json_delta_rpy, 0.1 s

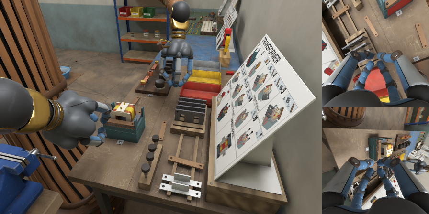R 476 -236 185, -6 70 -71, 66 56 50, 21, tips 0 -20 179, 20 0 179, 0 20 179, -20 0 179. L 607 144 150, 7 -37 -93, -94 -34 7, 20, tips 0 20 179, 20 0 179, 0 -20 179, -19 0 179. Base. Camera 788 -573 542, -27 77 -58, 95 32 0

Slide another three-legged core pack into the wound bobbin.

{"left": {"position": {"x": 10.7, "y": 1.9, "z": -1.7}, "rotation": {"roll": 0.9, "pitch": 1.4, "yaw": 3.8}}}
